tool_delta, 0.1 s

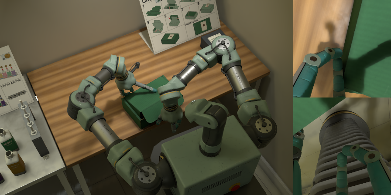R 60 1398 880, 9 99 -5, 89 -10 -44, 47, tips 0 -78 150, 8 4 147, -7 4 147. L -127 1392 1081, 21 97 15, 96 -18 -23, 80, tips 0 118 122, 7 -4 147, -9 -15 149. Base. Camera 2262, -3 80 60, 100 4 0

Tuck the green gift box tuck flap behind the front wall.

R500500500500500500509t500484492i499500501m501500500 L500501501500500500498t500499502i500500500m498503500 B500500500
